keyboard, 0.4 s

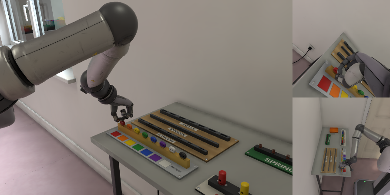R -101 444 886, 1 100 1, 82 -1 57, 0, tips 14 33 89, 17 42 91, 6 37 57, -9 35 50. Base. Camera 1265, -2 38 93, 100 5 0

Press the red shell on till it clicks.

> f2
